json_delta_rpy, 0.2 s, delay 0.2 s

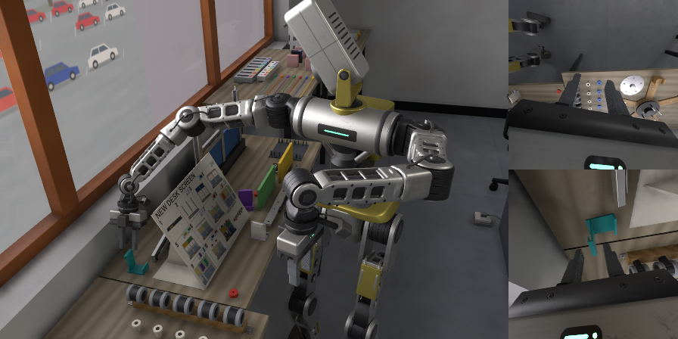R 459 -570 94, 32 11 -94, -33 94 0, 34. L 553 131 385, -1 -1 -100, 100 0 -1, 42. Base. Camera 1198 486 1055, -71 -50 -50, -56 83 -4

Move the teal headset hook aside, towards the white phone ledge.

{"right": {"position": {"x": 1.6, "y": 0.3, "z": -6.2}}}
